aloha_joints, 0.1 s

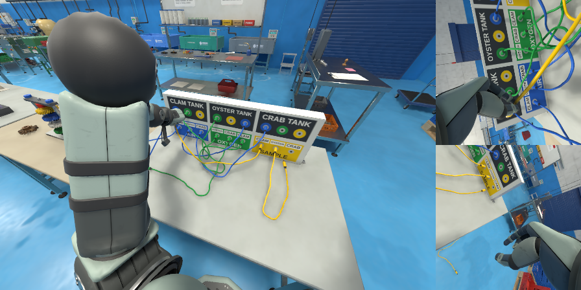R joints 169 -14 -38 113 -47 -24 -25, 470 -275 1077, 8 -19 -98, 90 43 -1, 11, tips 13 23 104, 13 56 105, 5 36 62, -9 34 55. L joints 158 1 -55 120 -32 14 -62, 452 510 1020, 22 66 -72, -97 25 -6, 0, tips 11 -31 105, 14 -46 106, 5 -38 53, -8 -37 46. Torso joints 629. Base. Head 35 41. Camera 122 49 1370, 61 43 -66, 57 -82 0
[2.761, 0.011, -0.952, 2.097, -0.559, 0.237, -1.078, 0.00, 0.011, -0.031, 0.105, 0.014, -0.046, 0.106, 0.005, -0.038, 0.053, -0.008, -0.037, 0.046, 2.957, -0.246, -0.671, 1.966, -0.820, -0.417, -0.439, 0.13, 0.013, 0.023, 0.104, 0.013, 0.056, 0.105, 0.005, 0.036, 0.062, -0.009, 0.034, 0.055, 0.629, 0.000, 0.000, 0.000, 0.611, 0.723]

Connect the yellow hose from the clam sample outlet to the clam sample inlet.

[2.703, 0.138, -1.021, 1.983, -0.819, 0.240, -1.370, 0.00, 0.015, -0.057, 0.094, 0.019, -0.020, 0.093, 0.005, -0.038, 0.053, -0.008, -0.036, 0.047, 2.959, -0.247, -0.671, 1.966, -0.820, -0.419, -0.438, 0.13, 0.012, 0.022, 0.104, 0.012, 0.056, 0.105, 0.005, 0.036, 0.063, -0.009, 0.034, 0.055, 0.628, 0.000, 0.000, 0.000, 0.610, 0.723]
